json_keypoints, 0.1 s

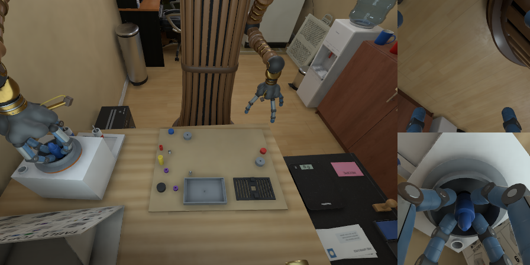R 683 -553 984, 0 0 -100, 100 -8 0, 36, tips 0 -28 179, 27 -1 179, 0 27 179, -27 0 179. L 201 322 752, 0 11 -99, 20 -97 -10, 195, tips 0 110 179, 110 0 179, 0 -110 179, -110 0 179. Base. Camera 1036 -111 1492, -65 4 -76, 1 100 4
{"right": {"points": [683.5, -553.0, 1104.4, 655.4, -550.5, 984.5, 710.7, -554.8, 984.3], "thumb": [0.0, -27.9, 178.5], "index": [27.4, -0.5, 178.6], "middle": [0.1, 27.3, 178.8], "ring": [-27.2, 0.0, 178.6]}, "left": {"points": [201.0, 309.7, 870.8, 222.7, 217.6, 740.3, 178.8, 427.3, 762.7], "thumb": [0.0, 109.8, 178.8], "index": [109.8, 0.0, 178.8], "middle": [0.0, -109.8, 178.8], "ring": [-109.9, 0.0, 178.8]}, "base": [0.0, 0.0, 0.000]}

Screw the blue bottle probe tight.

{"right": {"points": [683.9, -552.0, 1104.7, 656.7, -560.3, 984.8, 709.8, -542.8, 984.6], "thumb": [0.0, -28.0, 178.5], "index": [27.2, -0.5, 178.6], "ring": [-27.3, 0.0, 178.7]}, "left": {"points": [200.9, 309.8, 871.0, 222.6, 217.7, 740.4, 178.7, 427.4, 762.8]}, "base": [0.1, 0.2, 0.000]}
